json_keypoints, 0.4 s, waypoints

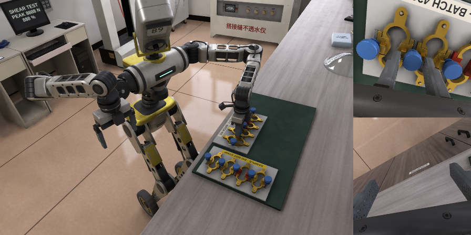R 292 -362 297, 0 0 -100, 0 100 0, 110. L 425 147 61, 0 0 -100, -32 95 0, 35. Base. Camera 934 -608 881, -61 48 -63, 66 74 -8
{"right": {"points": [292.3, -361.6, 416.8, 292.1, -426.8, 297.0, 292.3, -296.8, 296.7]}, "left": {"points": [425.1, 147.4, 180.7, 415.9, 173.3, 60.7, 433.7, 121.2, 60.7]}, "base": [0.0, 0.0, 0.000]}

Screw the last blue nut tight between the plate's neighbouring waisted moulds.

{"right": {"points": [292.7, -361.5, 416.8, 292.6, -426.7, 297.0, 292.7, -296.7, 296.7]}, "left": {"points": [424.6, 147.0, 181.4, 397.5, 155.3, 61.6, 450.8, 139.5, 61.3]}}
